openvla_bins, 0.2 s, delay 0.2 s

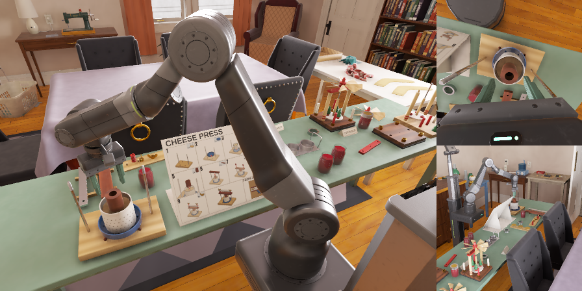R -320 115 766, -1 83 56, -74 37 -56, 62. Base. Camera 731, 1 -83 -56

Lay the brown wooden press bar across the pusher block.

128 128 127 128 128 128 144 130 128 128
